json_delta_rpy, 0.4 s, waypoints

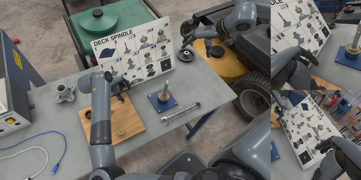R 481 -199 248, 1 0 -100, 94 35 1, 96, tips 17 -13 122, 29 106 123, 6 107 125, -18 107 121. L 565 147 96, -39 -20 -90, -59 80 8, 35, tips 16 -11 123, 27 -81 125, 6 -44 75, -13 -40 66. Base. Camera 183 351 822, 43 -30 -85, -59 -81 -1

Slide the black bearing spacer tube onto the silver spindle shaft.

{"right": {"position": {"x": 0.1, "y": 0.0, "z": 0.0}}, "left": {"position": {"x": 57.4, "y": 125.8, "z": 11.2}, "rotation": {"roll": 0.1, "pitch": 0.4, "yaw": 9.0}, "thumb": {"thumb_x": 0.0, "thumb_y": -0.1, "thumb_z": 0.0}, "index": {"index_x": 0.2, "index_y": 0.2, "index_z": 0.0}, "middle": {"middle_x": 0.0, "middle_y": 0.1, "middle_z": -0.3}, "ring": {"ring_x": -0.1, "ring_y": 0.0, "ring_z": 0.1}}}
